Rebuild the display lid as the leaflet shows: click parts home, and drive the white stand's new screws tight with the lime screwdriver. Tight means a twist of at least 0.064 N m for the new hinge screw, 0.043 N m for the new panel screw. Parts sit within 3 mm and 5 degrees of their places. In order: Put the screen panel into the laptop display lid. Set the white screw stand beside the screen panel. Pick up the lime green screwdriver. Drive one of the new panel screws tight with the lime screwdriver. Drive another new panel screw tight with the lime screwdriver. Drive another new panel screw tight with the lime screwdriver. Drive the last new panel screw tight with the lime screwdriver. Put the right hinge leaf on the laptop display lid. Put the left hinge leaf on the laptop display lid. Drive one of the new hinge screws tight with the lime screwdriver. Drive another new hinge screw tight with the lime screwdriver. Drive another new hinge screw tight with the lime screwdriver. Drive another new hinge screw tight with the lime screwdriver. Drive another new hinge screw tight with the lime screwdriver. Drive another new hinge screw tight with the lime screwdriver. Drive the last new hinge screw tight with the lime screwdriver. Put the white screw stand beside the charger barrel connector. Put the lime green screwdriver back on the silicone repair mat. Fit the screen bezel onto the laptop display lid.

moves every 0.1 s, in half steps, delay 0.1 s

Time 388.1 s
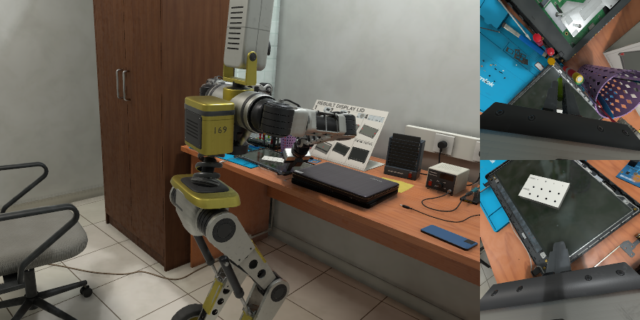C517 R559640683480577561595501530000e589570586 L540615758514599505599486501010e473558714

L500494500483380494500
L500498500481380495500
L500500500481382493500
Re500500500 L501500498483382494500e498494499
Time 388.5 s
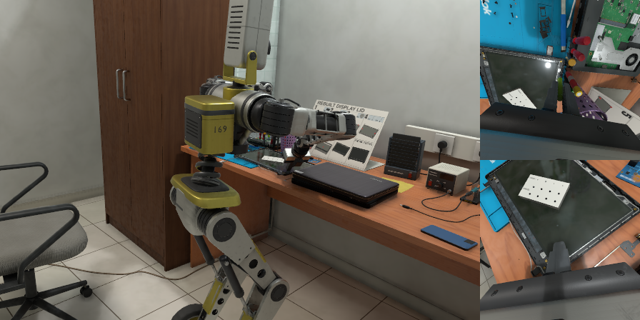C517 R559640683480577561595501530000e589570586 L540615758514599504561488579010e473557714

L500500500483380494500
L500500500483380494500
L500502500482380496500
L501500498482380496500
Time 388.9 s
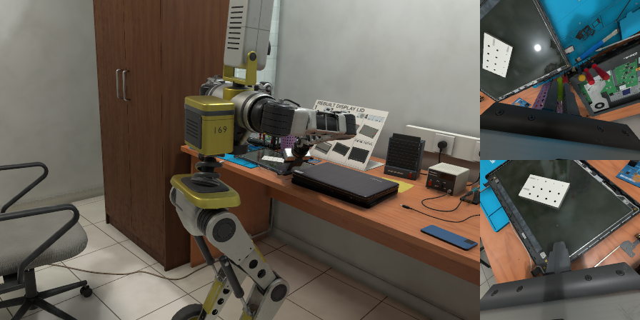C517 R559640683480577561595501530000e590570586 L540615758514599505476499597010e473557714

L503500499483380494500
L502500501483382494500
L499500502483382494500e503494499
Re499512497 L500500500482380496500
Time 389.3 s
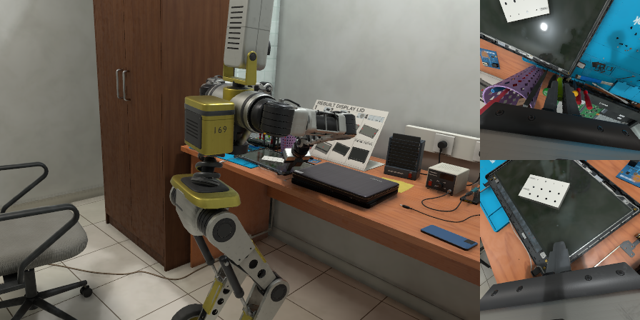C517 R559640683480577560595501530000e589570586 L540614758514599505406512532010e473557714

L502500501483380494500
L502502501483380494500
L500500500483382494500
L500500500482382496500
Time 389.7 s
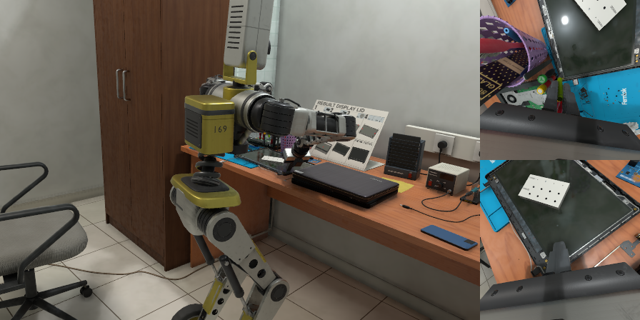C517 R559640683480577561595501530000e590571586 L540614758515599505412515455010e473557714

Re500504500 L501500503482380496500e504494499
L501500503483380494500
L500500500483380494500
L500500500483380494500
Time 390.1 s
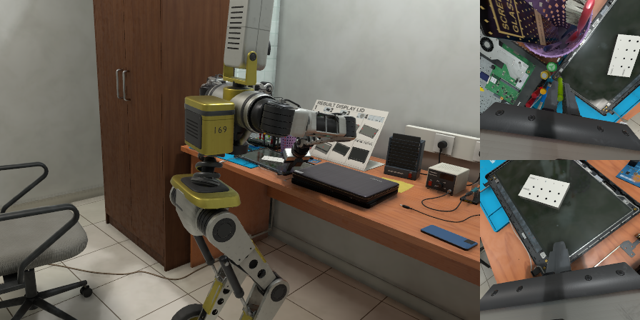C517 R559640683480577561595501530000e590571586 L540614758514599505481508402010e473556714

L500500500483390494500
L500500500489430496500
hold
hold
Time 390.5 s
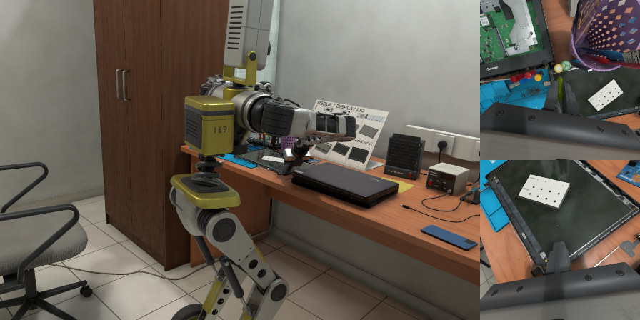C517 R559640683480577561595501530000e590571586 L540614758514599505534500406010e473556714

hold
hold
L501508503
L501516503
L499516502
